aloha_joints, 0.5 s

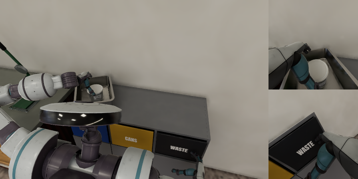R joints 98 113 -119 139 -75 -30 -147, 429 -396 761, 54 71 -45, 79 -61 -1, 119, tips 21 -28 144, 30 144 145, 6 144 146. L joints 144 74 -95 135 52 -76 105, 686 279 1024, 37 -28 -88, -82 -54 -17, 119, tips 21 30 142, 29 -149 141, 6 -146 144. Torso joints 291. Camera -163 -262 1721, 77 21 -61, 26 -97 -1
[2.507, 1.296, -1.666, 2.353, 0.907, -1.324, 1.839, 1.00, 0.021, 0.030, 0.142, 0.029, -0.149, 0.141, 0.006, -0.146, 0.144, 1.718, 1.973, -2.084, 2.418, -1.313, -0.522, -2.568, 1.00, 0.021, -0.028, 0.144, 0.030, 0.144, 0.145, 0.006, 0.144, 0.146, 0.291]

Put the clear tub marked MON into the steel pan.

[2.628, 1.286, -1.593, 2.306, 1.084, -1.400, 1.742, 1.00, 0.022, 0.030, 0.141, 0.030, -0.146, 0.143, 0.006, -0.146, 0.144, 1.718, 1.971, -2.085, 2.417, -1.311, -0.522, -2.571, 1.00, 0.021, -0.027, 0.144, 0.030, 0.144, 0.145, 0.006, 0.144, 0.146, 0.292]
